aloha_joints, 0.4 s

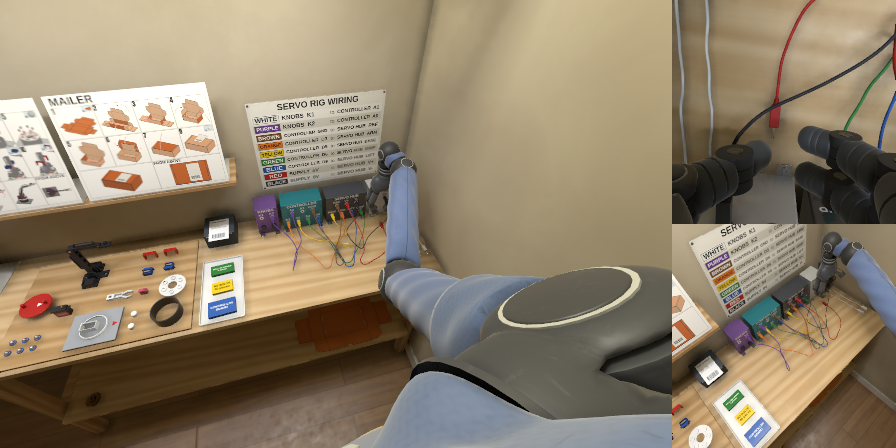R joints 33 17 39 66 -35 -104 -80, 794 -720 106, 0 0 -100, 29 96 0, 18, tips 0 -21 177, 15 20 178, -15 20 178. Torso joints 925. Base. Head -34 45. Camera 125 -53 943, 59 -39 -71, -55 -83 0
[0.577, 0.302, 0.672, 1.149, -0.616, -1.815, -1.391, 0.12, 0.000, -0.021, 0.177, 0.015, 0.020, 0.178, -0.015, 0.020, 0.178, 0.925, 0.000, 0.000, 0.000, -0.586, 0.784]

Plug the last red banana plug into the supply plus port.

[0.543, 0.332, 0.620, 1.051, -0.607, -1.688, -1.371, 0.12, 0.000, -0.022, 0.177, 0.015, 0.020, 0.178, -0.015, 0.020, 0.178, 0.925, 0.000, 0.000, 0.000, -0.584, 0.784]
